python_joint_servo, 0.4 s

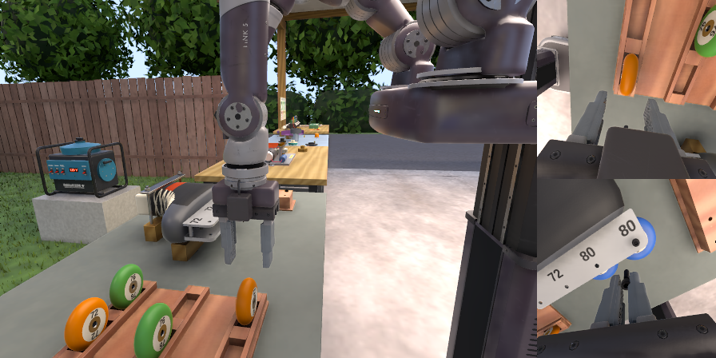R joints -12 41 23 87 -1 29 -147, 471 -99 194, -1 -1 -100, -34 -94 1, 12. L joints 10 33 47 97 -4 3 85, 357 242 114, 0 0 -100, 100 1 0, 52. Torso joints 877. Base. Camera 226 653 353, 22 -94 -25, -98 -22 -2
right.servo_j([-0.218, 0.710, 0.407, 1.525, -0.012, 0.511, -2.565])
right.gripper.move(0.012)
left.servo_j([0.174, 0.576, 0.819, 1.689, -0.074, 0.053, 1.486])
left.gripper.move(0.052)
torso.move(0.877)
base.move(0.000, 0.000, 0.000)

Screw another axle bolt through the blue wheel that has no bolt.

right.servo_j([-0.310, 0.826, 0.358, 1.384, -0.002, 0.577, -2.917])
right.gripper.move(0.000)
